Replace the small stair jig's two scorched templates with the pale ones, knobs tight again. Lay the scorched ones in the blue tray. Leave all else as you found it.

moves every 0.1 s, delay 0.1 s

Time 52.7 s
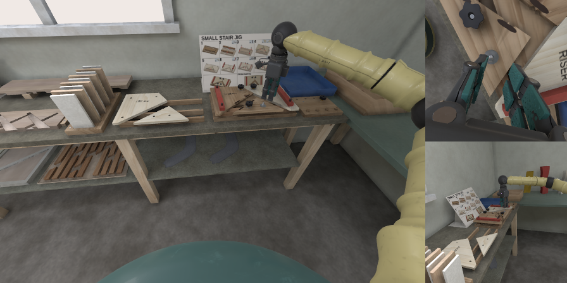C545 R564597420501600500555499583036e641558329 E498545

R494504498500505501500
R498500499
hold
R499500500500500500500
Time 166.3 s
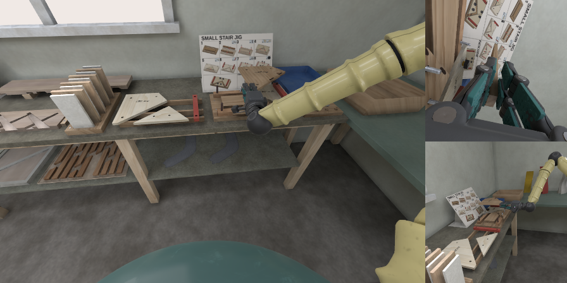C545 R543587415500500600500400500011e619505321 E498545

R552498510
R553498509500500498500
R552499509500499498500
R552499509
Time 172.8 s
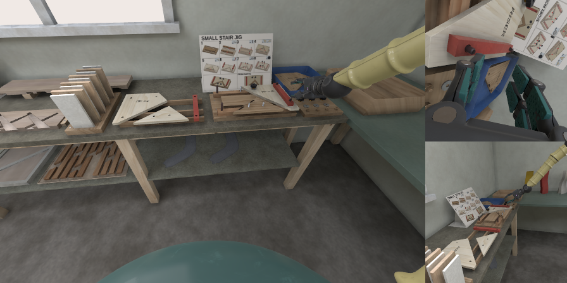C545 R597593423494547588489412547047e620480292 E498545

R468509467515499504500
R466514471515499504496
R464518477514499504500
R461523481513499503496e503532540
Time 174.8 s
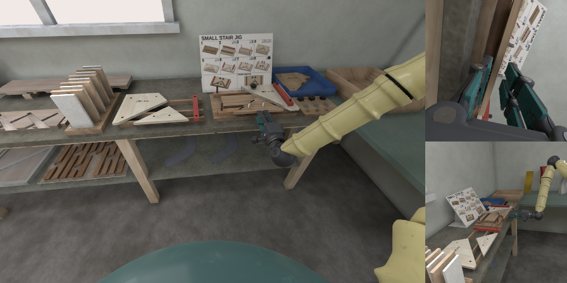C545 R557613401490500599500400500020e624512323 E498545

R498500518
R498500516
R498499511
hold
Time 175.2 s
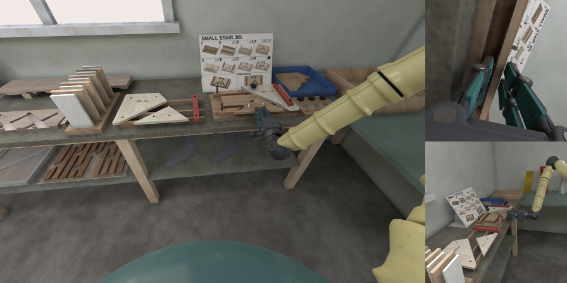C545 R556614409490500599500400500020e622513325 E498545

hold
R499500499500500500487
hold
hold
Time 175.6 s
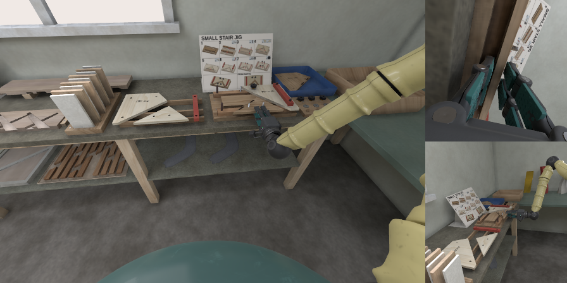C545 R556613410490500599500400500012e622513326 E498545

R500500500
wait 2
R500494500
R500488500e499489493
R499483500
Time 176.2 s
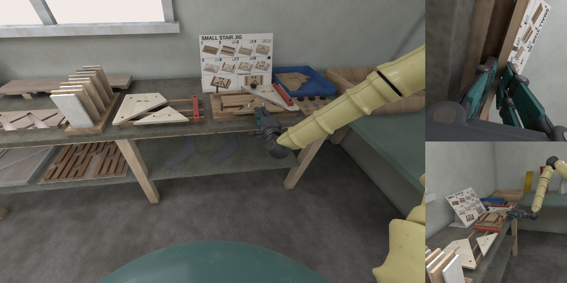C545 R556613409490500599500400500011e622513325 E498545

R499481500
R500484500501500500500
R500488500
R500494500
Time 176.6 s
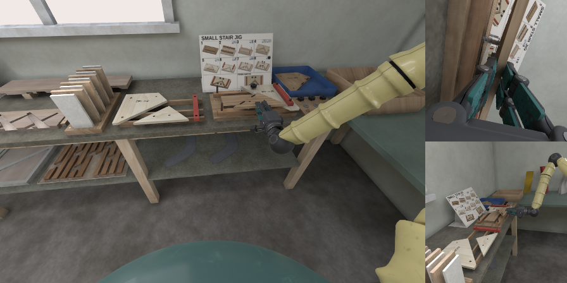C545 R556606410490500599500400500011e622507321 E498545

hold
hold
hold
R505491500
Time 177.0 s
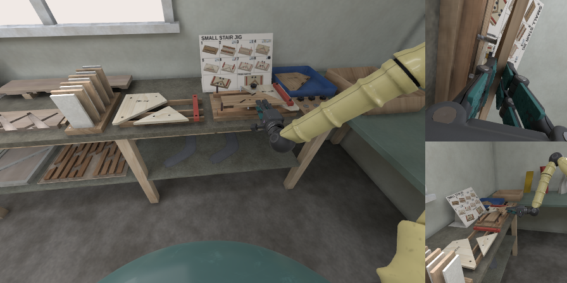C545 R556604410490499599500400499011e622506320 E498545

R512482501
R520474502
R525471503
R530473504500501500500
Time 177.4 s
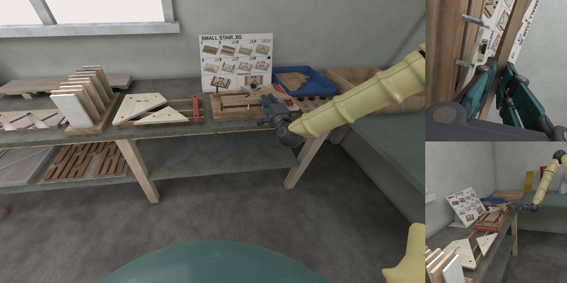C545 R563596410490499599500400499011e627502313 E498545

R535477506500502500500e517487469
R542485508499503500500
R547491510499504500500
R551495511499505500500
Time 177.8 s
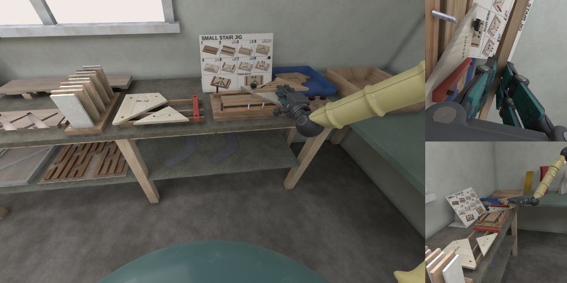C545 R579588413492500600500400500011e635497299 E498545

R553498511499505499500
R552498511499504499500e517504481
R553498511499505500500e515505483
R553498511499505500500e514506485
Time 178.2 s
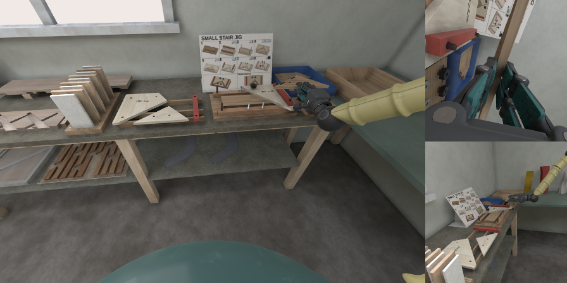C545 R602587418498502600500400502011e643499289 E498545

R552499511499505500500
R550499513498505500500
R546500516498504500500
R539500520497504500500
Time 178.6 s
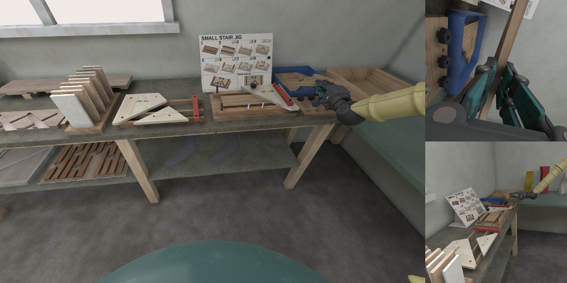C545 R624587423505504600501400504011e649502283 E498545

R533501525495504500500
R525502532494503500500
R517503537493502500500e484498525
R510505542491501500500e477497532
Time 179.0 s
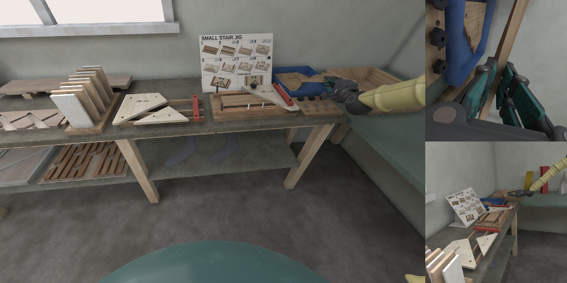C545 R638588436509512599501401512011e649504287 E498545

R504505546490501501500e472498537
R499505550490501501500e468500541
R496505552490500501500e467504543
R495506553489500501500e466508543
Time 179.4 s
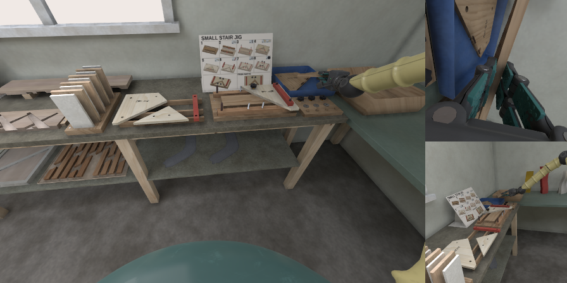C545 R641591456510526596503403526011e639504302 E498545

R496506552489501501500
R495506551489501500500
R495506549490500500500
R495508540492500501500
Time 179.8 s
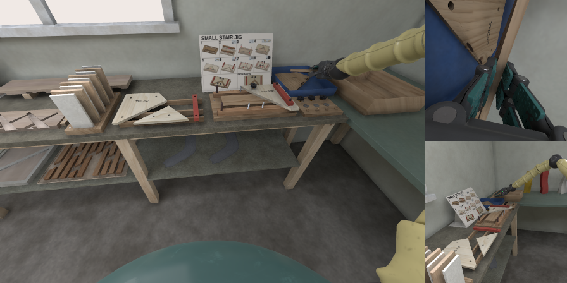C545 R640594479509542590504409542011e626510320 E498545

R496512528495500500500
R497515517497500500500
R496517510
R497515505500500500500
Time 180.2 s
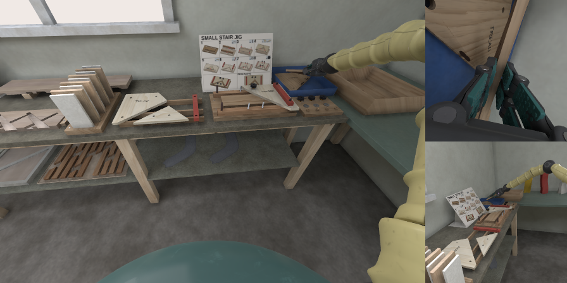C545 R640600490509549587505413549011e619520331 E498545

R498513501499500500515
R499507499497500500505
R499504499494500500507
R499504498489500501500
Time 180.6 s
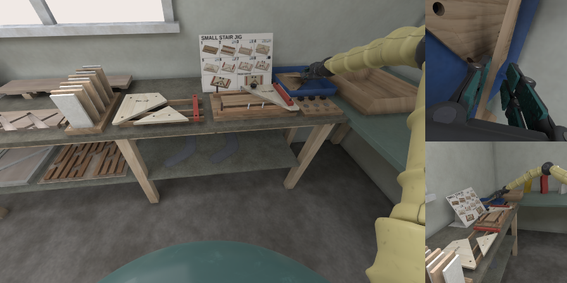C545 R639605491509552585505415552021e618524334 E498545

R499506497486500501509
R499507497484500501500
R499509497483500501500
R499510497484501501503
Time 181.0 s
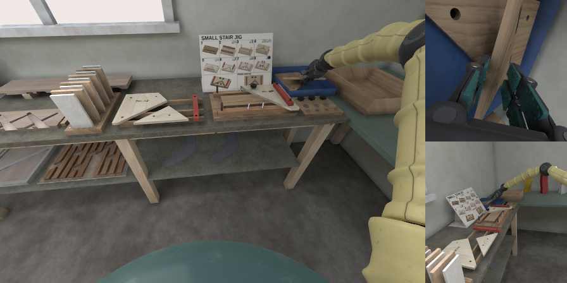C545 R639608490507569572507428569029e613524338 E498545

R499509497486501501500
R499506497488500501500
R499504497491500501500
R499504497493500501500
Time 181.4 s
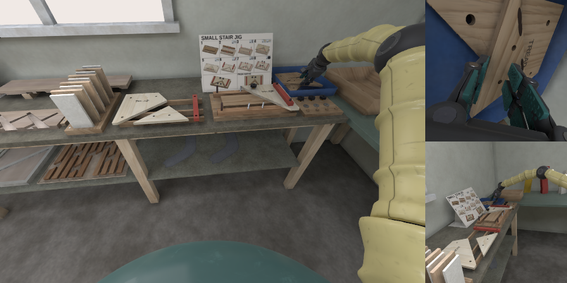C545 R639612489506582557508443582032e607531343 E498545

R499502497495500500497
R499501497496500500507
R499501497497500500500
hold
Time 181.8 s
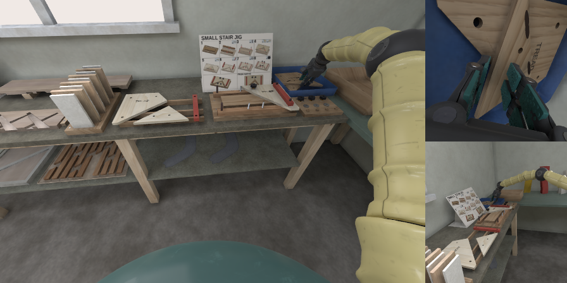C545 R639613487505586551509449586029e606534345 E498545

hold
hold
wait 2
R499490495
R499480489501500500500e508476487
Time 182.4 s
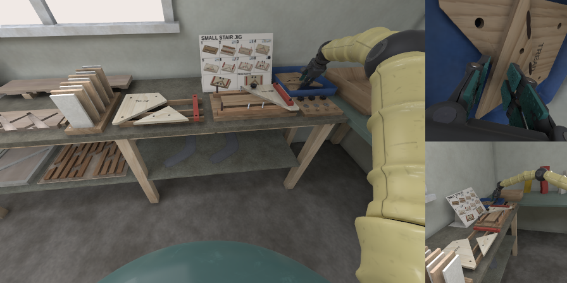C545 R639613487505586550509450586029e606534346 E498545

R498469482503499500500
R498465477503499500500
R497469471503499500500
R496476465503499501500
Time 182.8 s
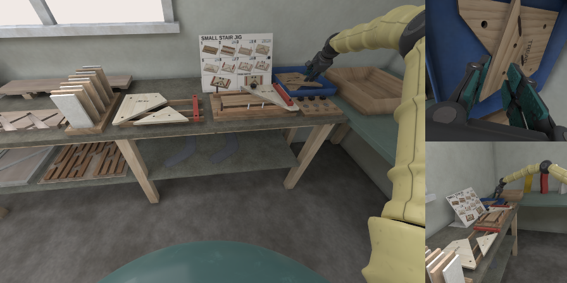C545 R638601479505584554508446584029e609520337 E498545

R497485456502499501500
R497492450502499501500
R494496447503499501500
R491497446504498501500
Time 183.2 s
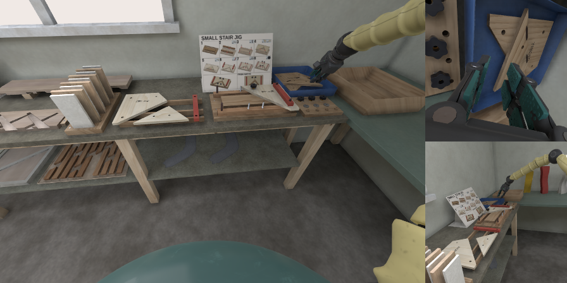C545 R636595459503581558507442581029e614500321 E498545

R486498448506497501500
R482499450508497501500
R477499452511497501500
R473499454513496501500
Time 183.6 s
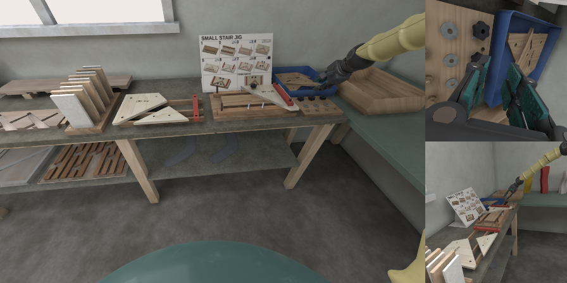C545 R630594437500574567505433574029e619486302 E498545

R470499455513495501500
R467500458512495502500e515491467
R464501463512496502500e508493476
R460501469511496501500
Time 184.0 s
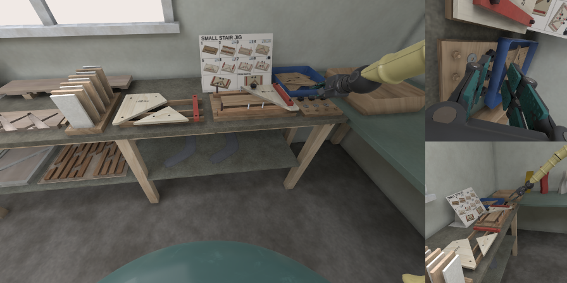C545 R616594418495559581502419559029e625479285 E498545

R457502474509497501500
R454502479508497501500
R450503484506497501500
R448504488505498501500e472492518
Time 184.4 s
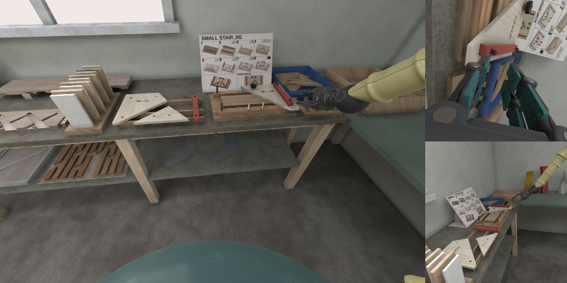C545 R597595407491547588500412547029e622475282 E498545

R446504491505498500500e465491523
R444504493504498500500e464493525
R444504493504498501500e463495524
R445505493504499501500
